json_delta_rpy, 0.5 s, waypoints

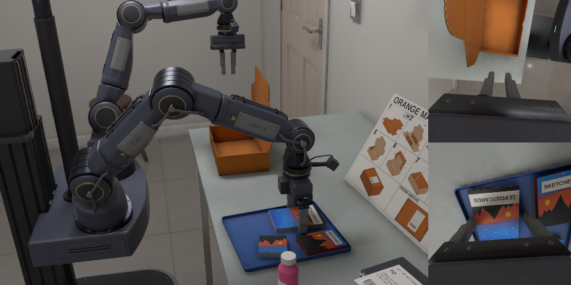R 565 -302 19, 0 0 -100, 1 -100 0, 100. L 482 284 241, -4 -21 -98, -100 -5 6, 22. Base. Camera 273 -1359 733, 8 91 -42, 99 -11 -6

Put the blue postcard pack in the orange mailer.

{"right": {"position": {"x": 0.6, "y": 0.0, "z": 0.0}, "rotation": {"roll": 0.0, "pitch": 0.1, "yaw": 0.0}, "grip": 0.83}, "left": {"position": {"x": -0.2, "y": 0.1, "z": 0.1}}, "base": {"forward": 0.0, "left": 0.2, "turn_left": 0.0}}
